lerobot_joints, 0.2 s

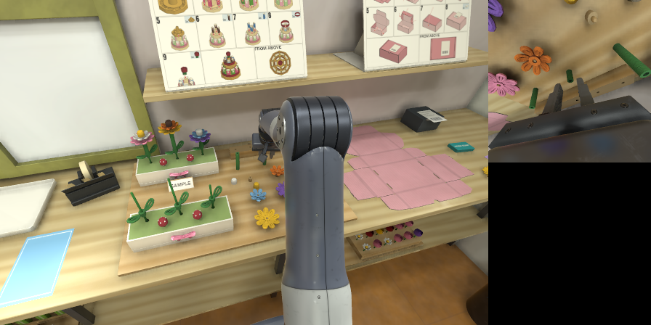R joints 10 44 69 -2 43 6, 665 -116 72, 38 -10 -92, 25 97 0, 30. Torso joints 360. Base. Head -14 41. Camera 23 133 634, 73 -18 -66, -24 -97 0
{"j1.pos": 10.2, "j2.pos": 43.9, "j3.pos": 69.5, "j4.pos": -2.5, "j5.pos": 43.3, "j6.pos": 5.8, "grip.pos": 27, "t1.pos": 360.3, "forward.pos": 0.0, "left.pos": 0.0, "turn_left.pos": 0.0, "pan.pos": -14.1, "tilt.pos": 41.2}

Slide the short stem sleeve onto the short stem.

{"j1.pos": 10.1, "j2.pos": 45.6, "j3.pos": 69.1, "j4.pos": -2.6, "j5.pos": 41.9, "j6.pos": 6.1, "grip.pos": 25, "t1.pos": 360.2, "forward.pos": -0.1, "left.pos": 0.2, "turn_left.pos": 0.0, "pan.pos": -14.1, "tilt.pos": 41.2}
